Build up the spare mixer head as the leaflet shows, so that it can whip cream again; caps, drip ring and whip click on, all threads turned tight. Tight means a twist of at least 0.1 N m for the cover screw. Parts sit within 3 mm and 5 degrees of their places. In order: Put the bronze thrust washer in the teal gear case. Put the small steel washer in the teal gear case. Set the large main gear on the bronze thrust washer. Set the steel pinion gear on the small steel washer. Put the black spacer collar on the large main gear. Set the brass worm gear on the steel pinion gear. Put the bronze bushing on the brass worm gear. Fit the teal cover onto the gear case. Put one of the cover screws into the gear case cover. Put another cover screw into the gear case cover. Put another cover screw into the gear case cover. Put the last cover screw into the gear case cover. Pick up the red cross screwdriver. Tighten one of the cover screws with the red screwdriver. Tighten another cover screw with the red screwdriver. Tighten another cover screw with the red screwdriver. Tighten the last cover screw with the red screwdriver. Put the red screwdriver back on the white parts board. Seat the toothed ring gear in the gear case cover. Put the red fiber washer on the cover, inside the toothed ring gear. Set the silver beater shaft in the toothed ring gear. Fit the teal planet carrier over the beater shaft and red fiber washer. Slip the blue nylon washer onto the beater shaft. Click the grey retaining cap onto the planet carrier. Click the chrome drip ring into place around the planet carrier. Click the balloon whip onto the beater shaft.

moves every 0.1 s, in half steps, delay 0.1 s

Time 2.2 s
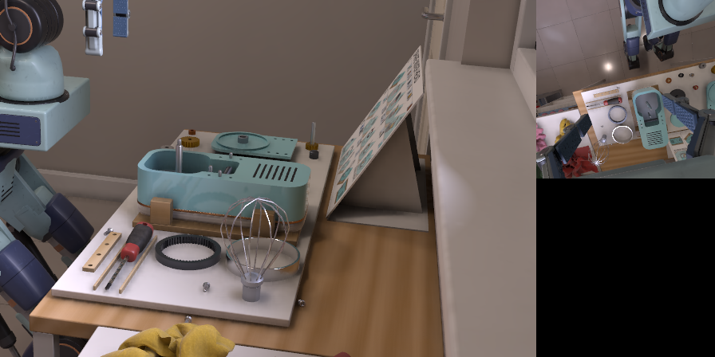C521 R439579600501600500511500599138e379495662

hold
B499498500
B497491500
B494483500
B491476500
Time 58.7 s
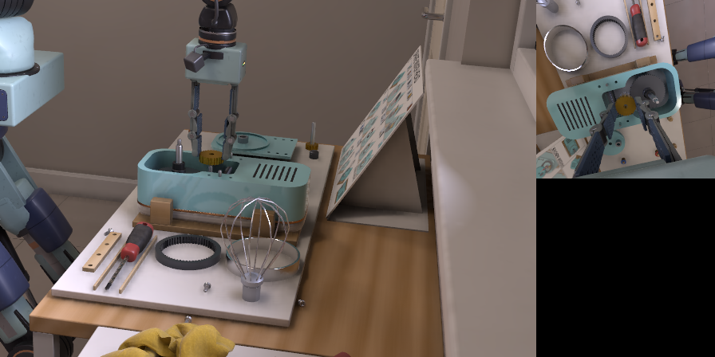C521 R482624613500600500401500514041e422492623

R500510500
R500510498
R500510498
R500510500
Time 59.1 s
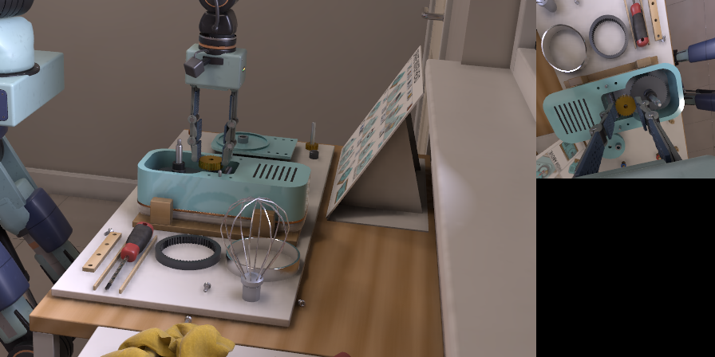C521 R482626613499600499401500514041e424493622

R500510502
R500510502
R500510500
R500506500
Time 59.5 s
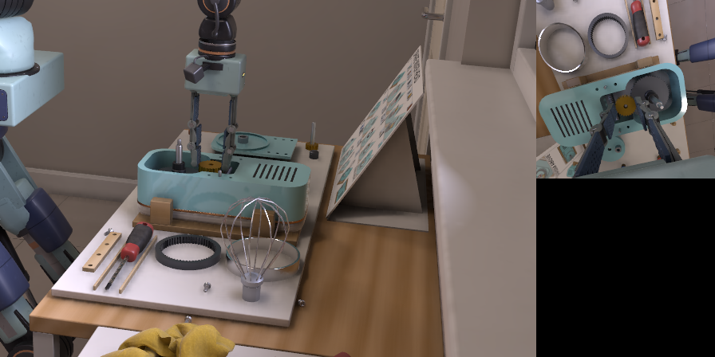C521 R482628613499600499401500514041e425494622

hold
hold
R500500500500500500510
R500500500500500500505
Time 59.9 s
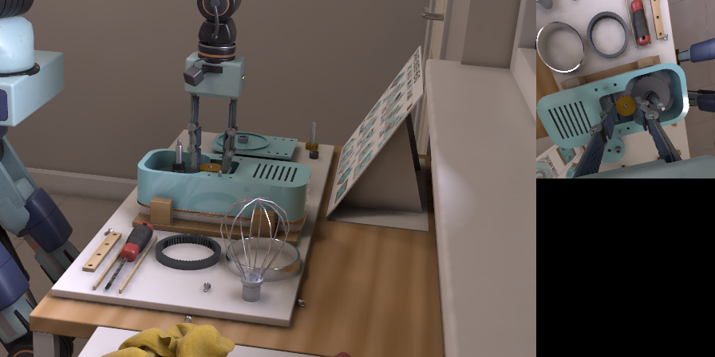C521 R482629613500600499401500514041e426494622

hold
hold
hold
hold
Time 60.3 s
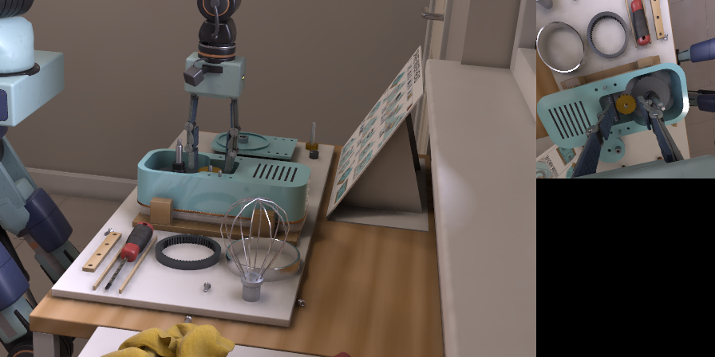C521 R482629613500600499401500514050e426494622

R500492502
R499472506500502500500
R498450517500506500487
R493432534500512500500
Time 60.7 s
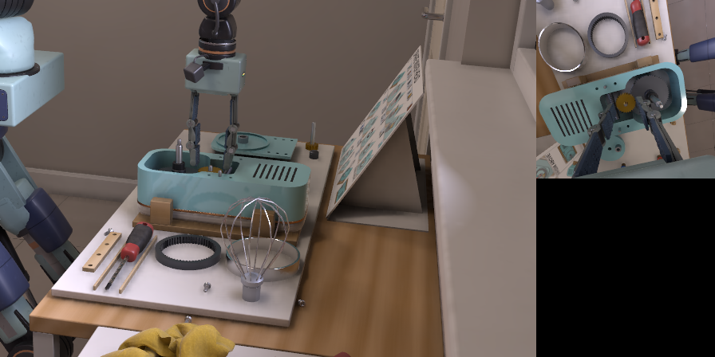C521 R482627614500600499401500515046e424493623

R492438557500520500500
R489472580500530502500
R489504595500538502500
R488520599500538502500
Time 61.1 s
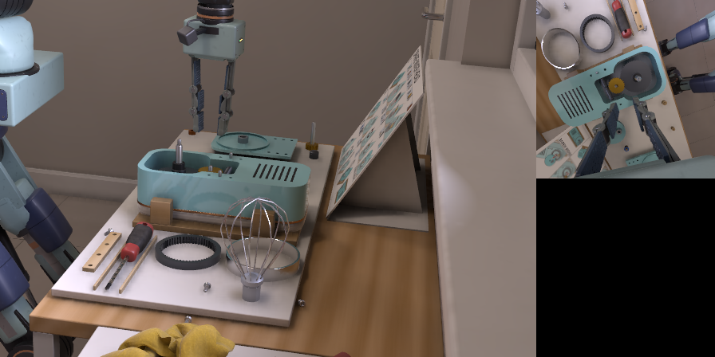C521 R480615625500600499405500530033e417487631

R484526600500538502500
R485528598500538500500
R487526597502538500500
R485526598502536500500
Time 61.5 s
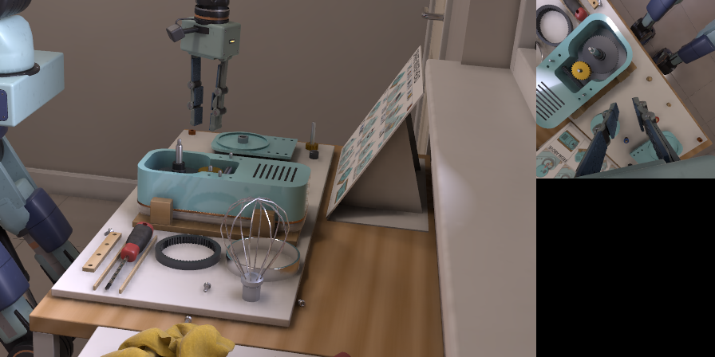C521 R477621647500600499417500556033e419487640

R485526598500538500500
R485526598500538500500
R486528600500538500500
R487526597502538500500
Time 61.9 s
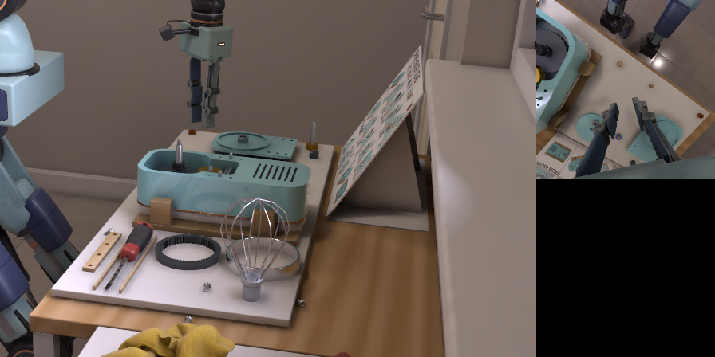C521 R474626669500600499437500577033e423489651

R487526597502538500500
R485526598500536500500
R486526600500536500500
R488526599500538500500
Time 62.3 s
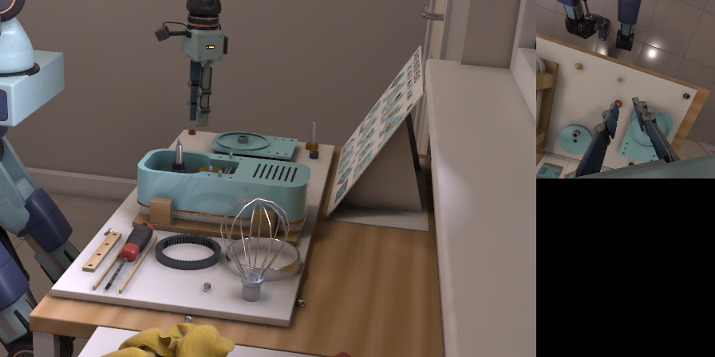C521 R470632691500600500461500592033e426493664

R487526597500538500500
R485528598502538498500
R485526598502536498500
R488524591500534500500
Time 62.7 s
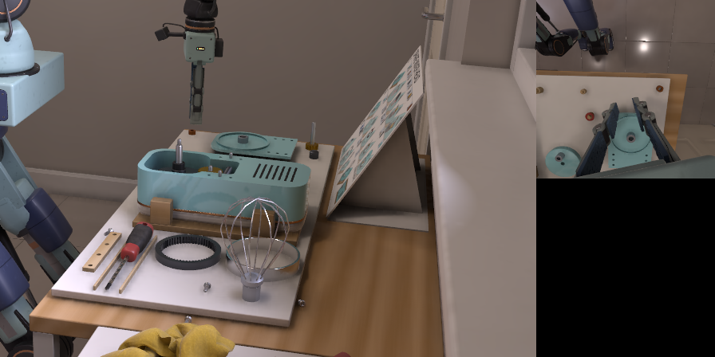C521 R467638713500600500489500599033e427499680

R489522580500532500500
R491516559502522500500
R494510538502514498500
R498504517
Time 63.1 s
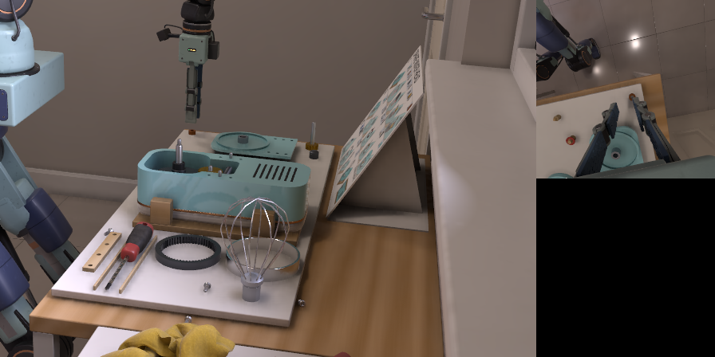C521 R464643730500600500511500599033e426505692

hold
hold
hold
hold
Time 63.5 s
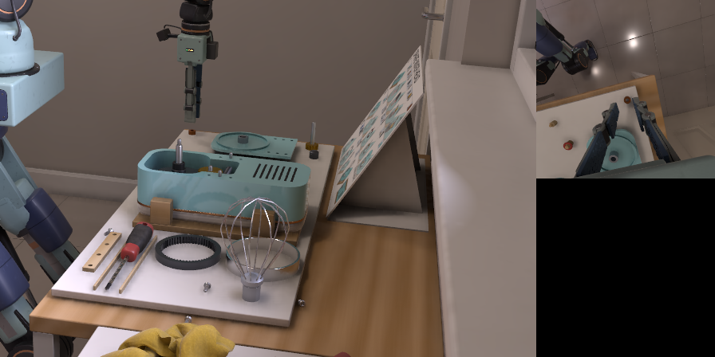C521 R464643732500600500514500599033e425506694

R500514502
R501526504
R501530506
R501526504
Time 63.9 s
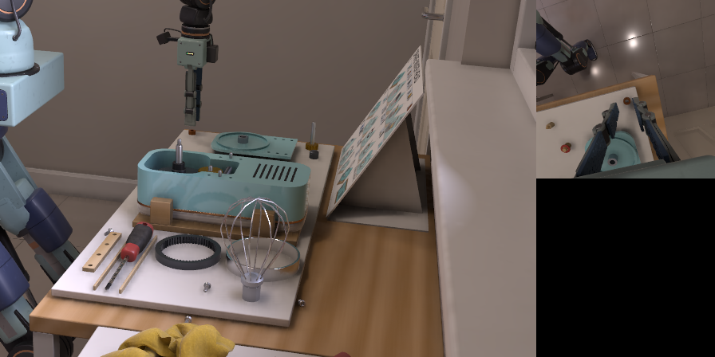C521 R464646732500600500514500599033e426508695

R500524502
R500520500
R500510500
hold
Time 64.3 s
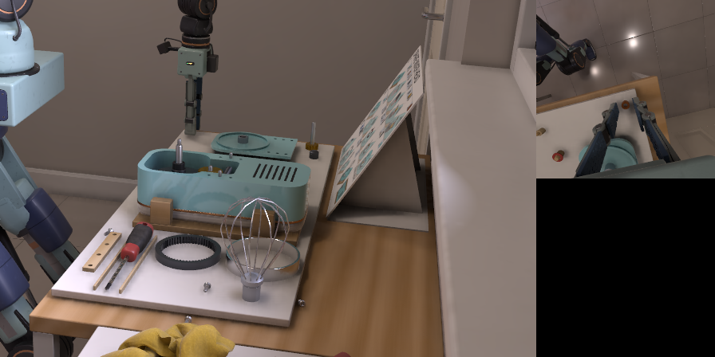C521 R464651733500600500514500599033e428511697

hold
R500500500500500500478
hold
hold
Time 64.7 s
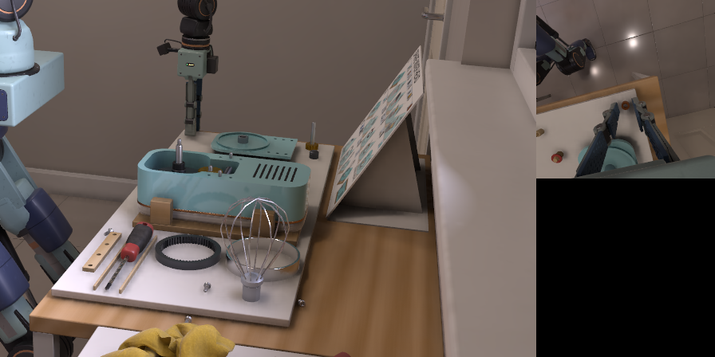C521 R464652733500600500514500599026e428511697

hold
hold
hold
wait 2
R500482492
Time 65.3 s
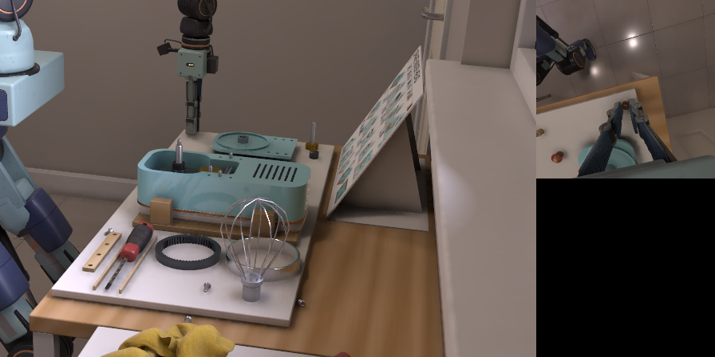C521 R464652733500600500514500599016e428511697

R503466477
R508464447
R513472419
R513474403
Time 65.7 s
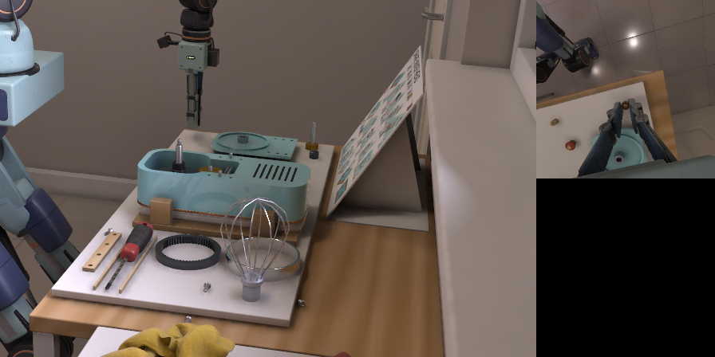C521 R466646725501600500514500599016e427506693

R514474396
R514474396
R515474396
R515474396
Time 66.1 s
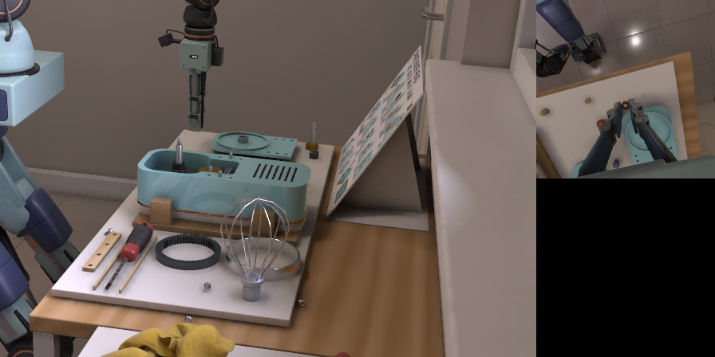C521 R469640702501600501514499599016e428498678

R514474396
R514474396
R515474394
R515474394
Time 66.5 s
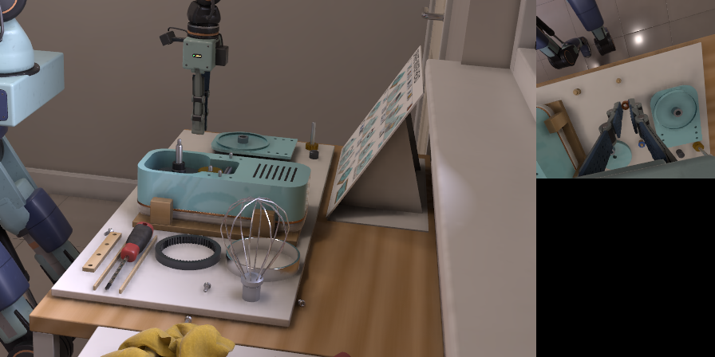C521 R472634679501600500514500599016e427493665

R514474396500500502500
R514474398
R515474396
R515474396
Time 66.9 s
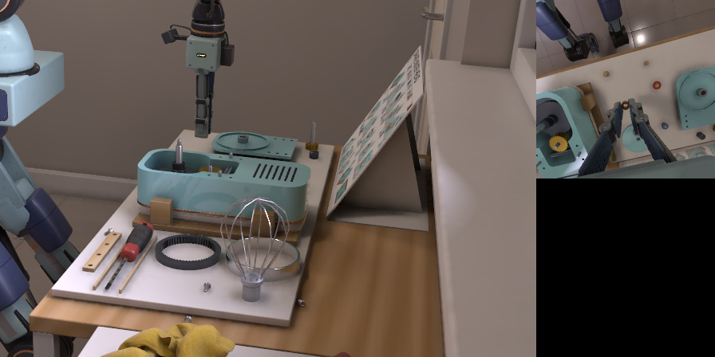C521 R476628656500600501514499599016e424489652

R515476396
R515480394
R515486394
R514494396
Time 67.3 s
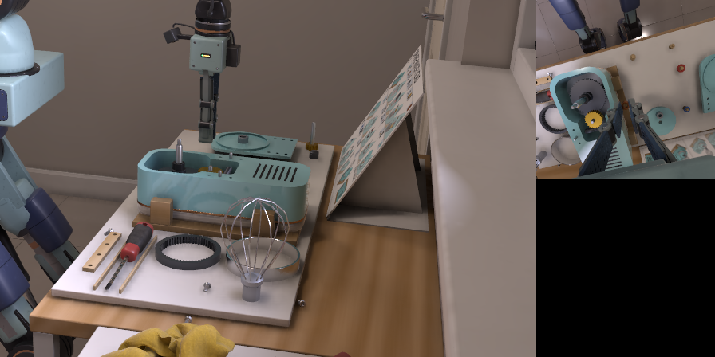C521 R479623633500600501514499599016e422488642

R513502405
R510508428
R507508451
R503504477
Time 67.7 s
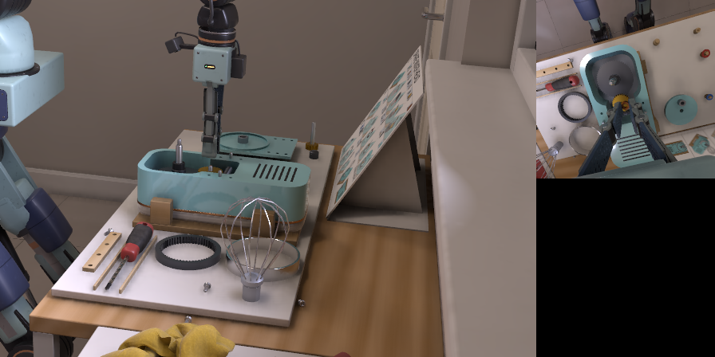C521 R482624615499600501514499599016e425491634

R501500494500500498500
hold
hold
hold
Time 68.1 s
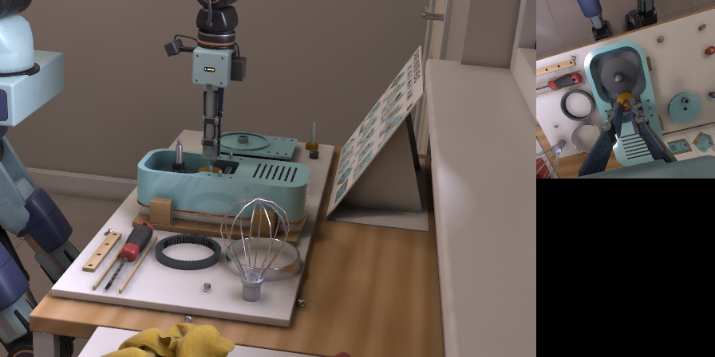C521 R482624613500600500514500599016e426491633

R500504500
R500510502
R500512502498500498500
R498510502
R498508502
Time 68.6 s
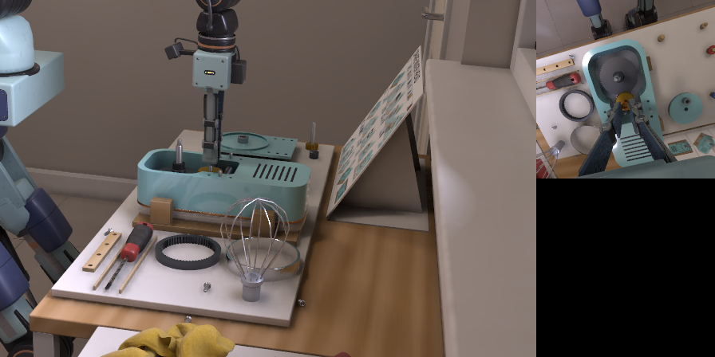C521 R482626613501600500514500599016e427492633

R500510500
R500510500
R500508500
R500508500
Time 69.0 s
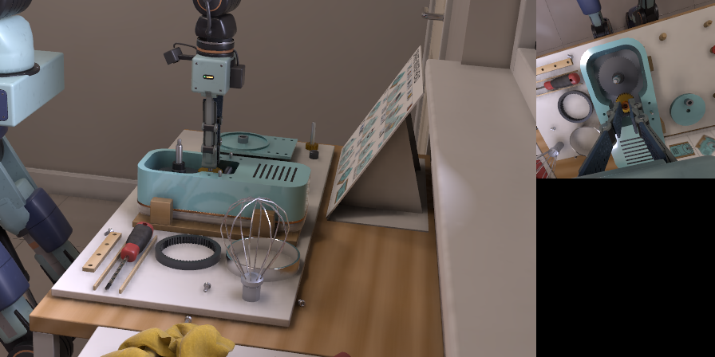C521 R482628613501600499514500599016e428493633

hold
hold
R500500500
hold
R500500500500500500510
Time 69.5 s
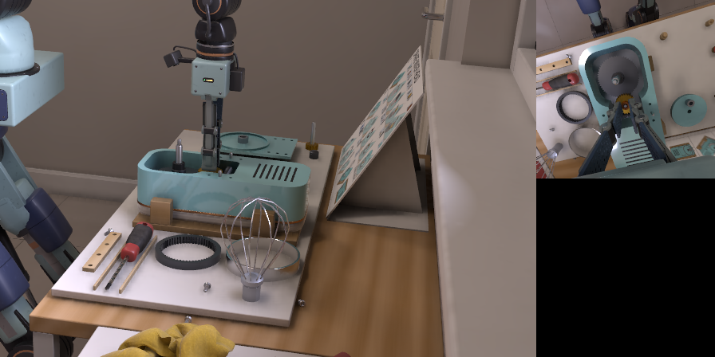C521 R482629613501600499514500599016e428493632

R500500500500500500509
hold
hold
R500498502
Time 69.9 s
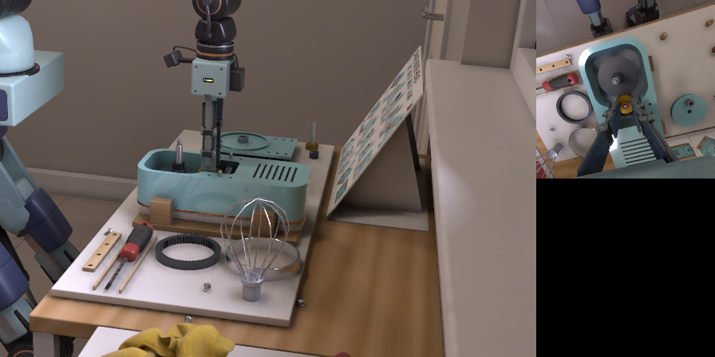C521 R482629613501600499514500599025e428493632

R502482510
R505464523500500500540
R511460551500500500540
R516466580500500500540
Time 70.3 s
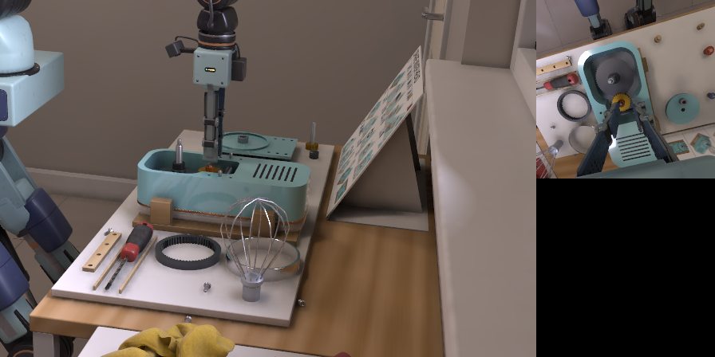C521 R483624617501600499514500599032e426491634

R518486598500500502540
R519506602500500502540
R519520602502500502540
R519526602502500500540
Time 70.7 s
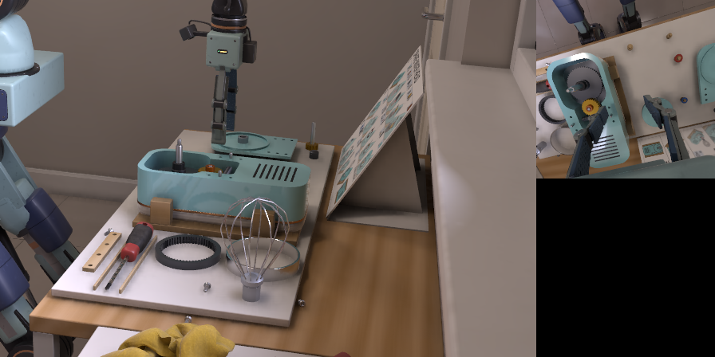C521 R487622638500600499514501599086e425490643

R519528602500500500540
R519528604500500500531
R519528602
R519530600
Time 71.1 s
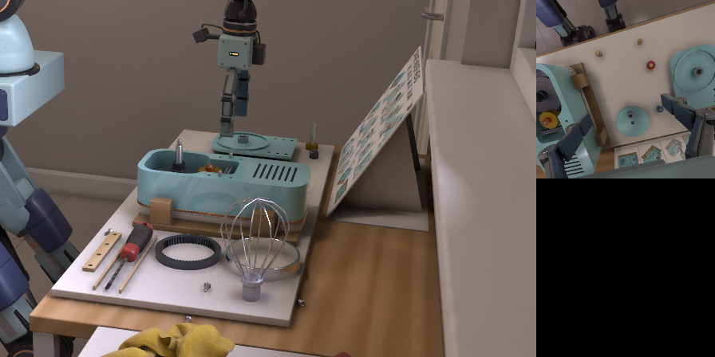C521 R491628661500600499514501599138e431494653

R519530602
R519528602
R519528602
R519528600
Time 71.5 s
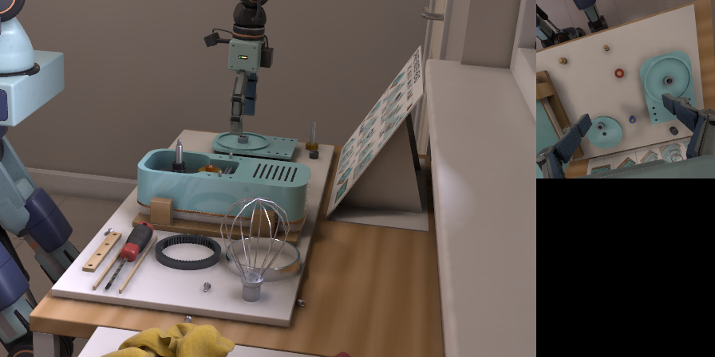C521 R495635684500600499514501599138e437501664

R518528598
R519526592
R514520573
R509514549
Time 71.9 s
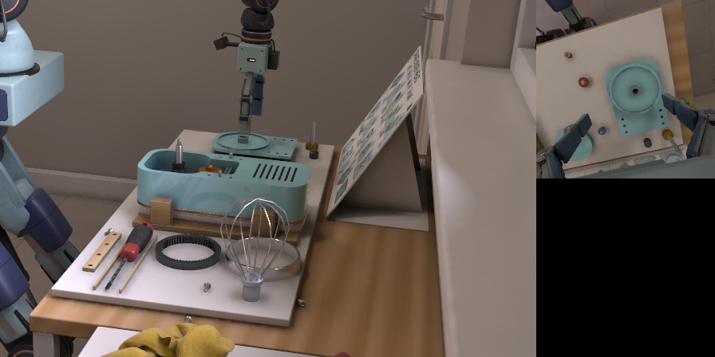C521 R498640705500600500514500599138e442510676

R504506526
hold
hold
hold
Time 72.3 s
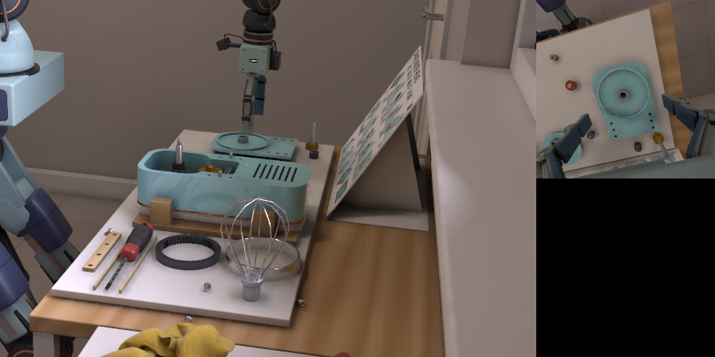C521 R499642710500600500514500599138e443513680

hold
hold
R502520500
R502538500
R500544500
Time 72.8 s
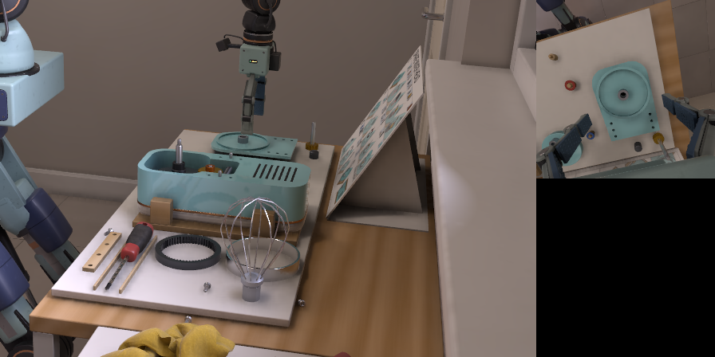C521 R499643709500600500514500599138e444514680

R500538500
R500532500
R502524500
R500514500
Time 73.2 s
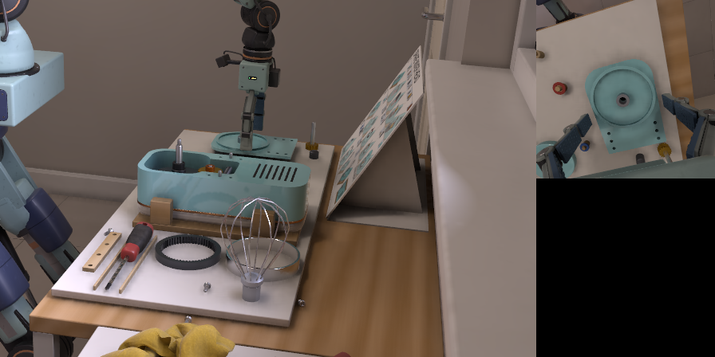C521 R500652710500600500514500599138e447519682

hold
hold
R500500500500500500477
hold
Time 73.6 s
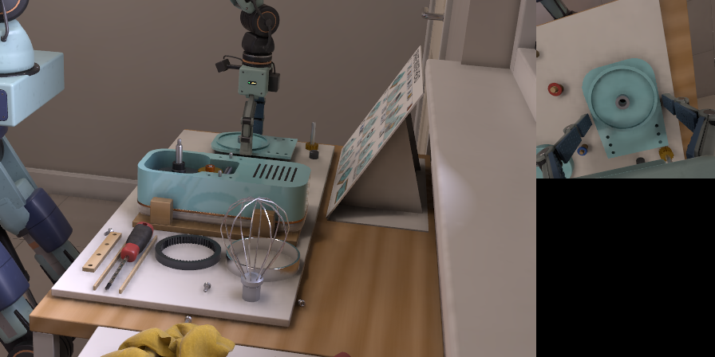C521 R500653710500600500514500599138e447520682

hold
hold
hold
hold
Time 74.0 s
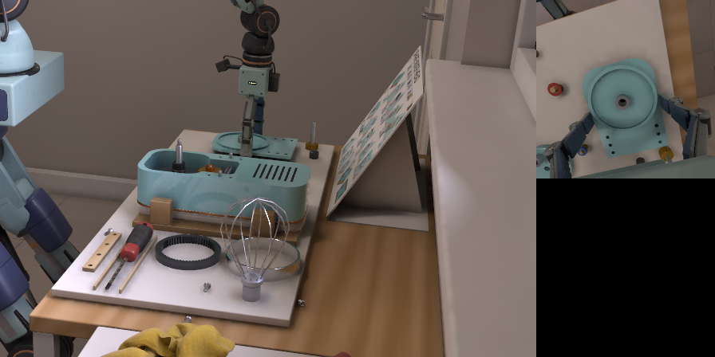C521 R500653710500600500514499599127e447520682

hold
hold
R499482494
R496464482
